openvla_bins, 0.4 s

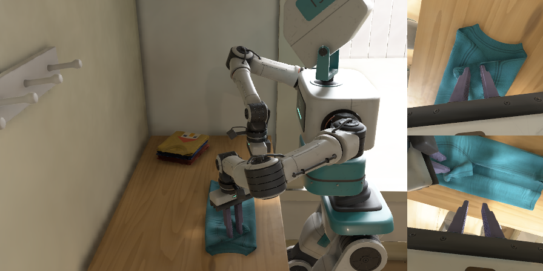R 178 168 1504, 4 93 36, -5 -36 93, 33. L 100 312 1434, 10 90 43, -88 28 -37, 24. Base. Camera 887, -4 -91 -40

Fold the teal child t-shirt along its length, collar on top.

128 128 128 128 128 128 65 130 128 128 128 128 129 93 128 128 128
